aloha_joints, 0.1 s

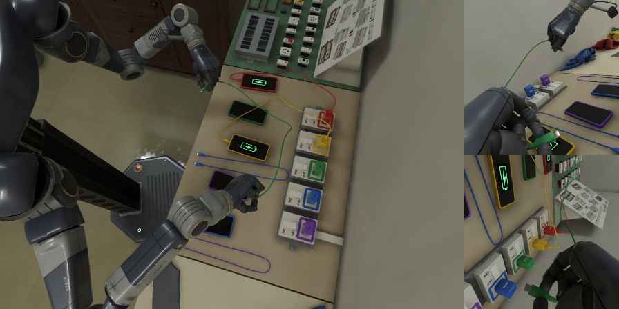R joints 73 74 -87 112 62 -48 -50, 536 -257 219, 67 -32 -67, 31 94 -13, 0, tips 18 36 105, 19 57 107, 7 45 63, -10 44 56, -22 42 51. L joints 55 31 -44 99 85 -92 -35, 433 140 194, -8 -51 -86, -53 75 -40, 1, tips 19 -35 106, 18 -57 108, 7 -45 62, -10 -43 56, -22 -42 51. Torso joints 578. Base. Camera 467 -386 920, 2 36 -93, 99 -15 -4
[0.958, 0.547, -0.765, 1.731, 1.487, -1.612, -0.617, 0.01, 0.019, -0.035, 0.106, 0.018, -0.057, 0.108, 0.007, -0.045, 0.062, -0.010, -0.043, 0.056, -0.022, -0.042, 0.051, 1.282, 1.293, -1.514, 1.947, 1.083, -0.838, -0.873, 0.00, 0.018, 0.036, 0.105, 0.019, 0.057, 0.107, 0.007, 0.045, 0.063, -0.010, 0.044, 0.056, -0.022, 0.042, 0.051, 0.578, 0.000, 0.000, 0.000]

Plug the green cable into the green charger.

[0.984, 0.526, -0.746, 1.660, 1.459, -1.579, -0.701, 0.00, 0.020, -0.046, 0.100, 0.020, -0.046, 0.102, 0.007, -0.044, 0.063, -0.011, -0.043, 0.056, -0.022, -0.042, 0.051, 1.139, 1.193, -1.524, 1.839, 0.836, -0.777, -0.767, 0.00, 0.021, 0.058, 0.090, 0.023, 0.037, 0.093, 0.007, 0.045, 0.062, -0.010, 0.044, 0.056, -0.022, 0.042, 0.051, 0.578, 0.000, 0.000, 0.000]
